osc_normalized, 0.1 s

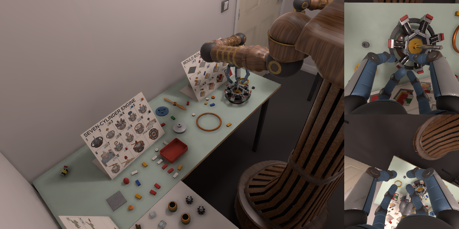R 435 -301 1116, 0 0 -100, 10 100 0, 43, tips 0 -32 179, 32 0 179, 0 31 179, -32 0 179. L 601 -58 888, -25 19 -95, -75 58 32, 18, tips 0 41 179, 36 0 179, 0 3 155, -36 0 179. Base. Camera -408 981 1965, 64 -32 -70, -52 -85 -9

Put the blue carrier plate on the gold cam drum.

[0.000, 0.000, 0.000, 0.000, 0.000, 0.000, 0.56, 0.000, 0.000, 0.000, 0.000, 0.000, 0.000, 0.000, 0.000, 0.000, 0.000, 0.000, 0.000, 0.000, 0.012, 0.099, 0.002, -0.002, 0.015, 0.38, 0.000, 0.000, 0.000, 0.000, 0.000, 0.000, 0.000, 0.000, 0.000, 0.000, 0.000, 0.000, 0.000, 0.000, 0.000]
